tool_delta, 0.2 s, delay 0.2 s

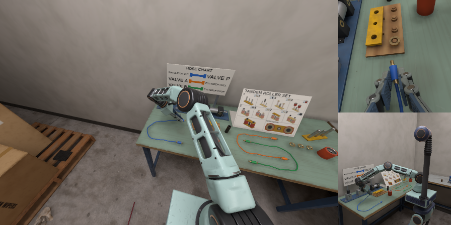R 86 639 575, 66 75 -5, -8 0 -100, 14. Base. Head 14 45. Camera 717, 0 70 71, 100 0 0

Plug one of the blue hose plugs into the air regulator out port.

R531467443531500463486 B500500500 E500500
